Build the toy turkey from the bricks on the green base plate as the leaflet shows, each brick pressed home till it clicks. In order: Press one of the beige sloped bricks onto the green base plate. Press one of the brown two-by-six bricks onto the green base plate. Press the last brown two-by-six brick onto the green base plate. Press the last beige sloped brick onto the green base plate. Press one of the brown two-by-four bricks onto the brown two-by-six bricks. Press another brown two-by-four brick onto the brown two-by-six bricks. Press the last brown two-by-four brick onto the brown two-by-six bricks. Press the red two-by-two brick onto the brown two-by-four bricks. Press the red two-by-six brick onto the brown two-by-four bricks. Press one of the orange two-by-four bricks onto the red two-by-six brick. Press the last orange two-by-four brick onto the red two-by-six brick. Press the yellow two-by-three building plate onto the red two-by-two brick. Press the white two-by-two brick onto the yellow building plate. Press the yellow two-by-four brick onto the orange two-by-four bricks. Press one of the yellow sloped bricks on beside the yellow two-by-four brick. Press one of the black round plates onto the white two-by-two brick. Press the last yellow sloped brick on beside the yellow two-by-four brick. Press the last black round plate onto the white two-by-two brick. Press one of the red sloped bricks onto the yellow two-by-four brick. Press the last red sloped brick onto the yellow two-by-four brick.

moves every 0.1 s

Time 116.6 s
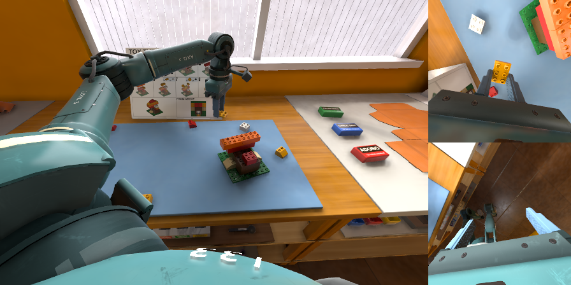C541 R611530241500600500579500439110e599487169 L501575376500600500456500410030e436532339 E538541

L528491441499530500500
L528492441499530500500
L528493441499530500500e517494503
L528495443499528500500e520492503
L526500446499525500500e524495503
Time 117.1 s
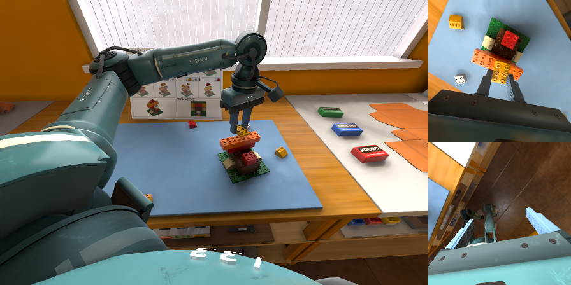C541 R611530241500600500579500439110e599487169 L517571342499600501413500451030e443529341 E538541

L520511458499517499500e519504503
L513520473499508499500e513509502
L506522487
L502517496
L500509500
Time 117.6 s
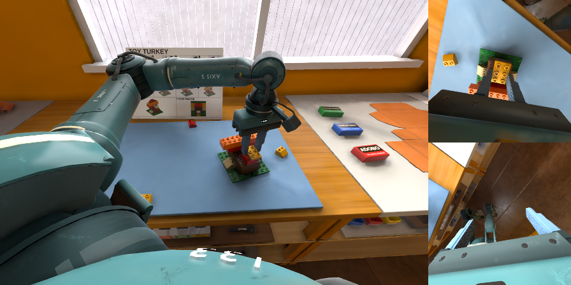C541 R611529241500600500579500439110e598487169 L523578329500600500406500466030e449532342 E538541

hold
hold
L500500500
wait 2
L500503500
L500506500
L500506500
